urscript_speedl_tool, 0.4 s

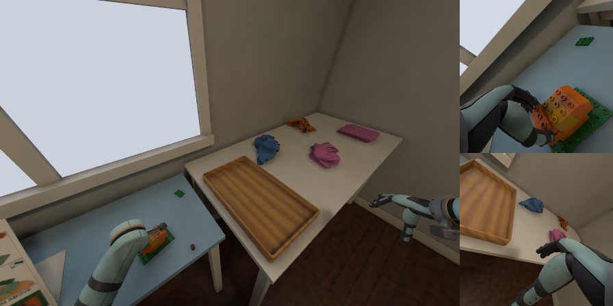R 435 392 237, 0 100 0, -2 0 100, 81, tips 13 -10 103, 18 89 104, 3 90 105. L -315 580 271, 3 100 3, 76 0 -65, 41, tips 13 -11 104, 19 -65 105, 4 -65 105. Base. Head -1 28. Camera 649, 0 58 82, 100 0 0

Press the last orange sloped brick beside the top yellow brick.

speedl(in_tool([0.000, 0.000, 0.000, 0.00, 0.00, 0.00]), a=5) # right
rq_move(0) # right
set_thumb([0.000, 0.000, 0.000]) # right
set_index([0.000, 0.000, 0.000]) # right
set_middle([0.000, 0.000, 0.000]) # right
speedl(in_tool([0.002, 0.001, 0.019, 0.00, 0.00, 0.00]), a=5) # left
rq_move(170) # left
set_thumb([0.000, 0.000, 0.000]) # left
set_index([0.000, 0.000, 0.000]) # left
set_middle([0.000, 0.000, 0.000]) # left
set_base([0.000, 0.000, 0.000])
set_head([0.00, 0.00])
